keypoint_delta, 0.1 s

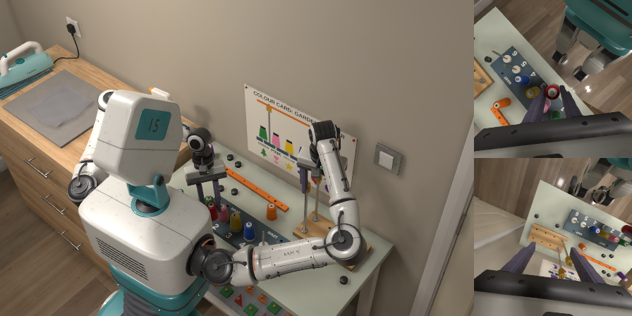R 177 1227 1072, 4 100 8, -90 0 44, 90. L -164 1401 1173, 7 95 -29, -97 -1 -25, 37. Base. Camera 1554, -4 70 71, 100 6 0

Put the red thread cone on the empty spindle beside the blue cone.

R500501500500499500500499500 L545496479540499508469498491
